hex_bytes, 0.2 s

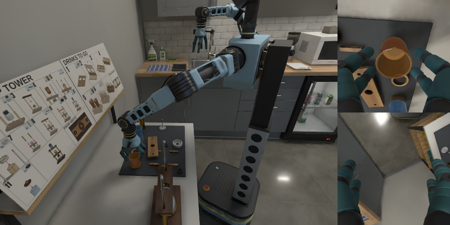R 208 241 1275, 0 100 0, -55 0 -84, 112, tips 19 -66 131, 19 66 131, -19 66 131, -19 -66 131. L -199 640 666, 1 100 0, -100 1 2, 59, tips 18 38 131, 19 -38 131, -19 -38 131, -19 38 131. Base. Camera 719, -2 50 86, 100 3 0

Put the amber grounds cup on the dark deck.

80080080080080080000080080080080080080080080080080080080080380281D80080080077D800800800800800800800800800800800800800800800
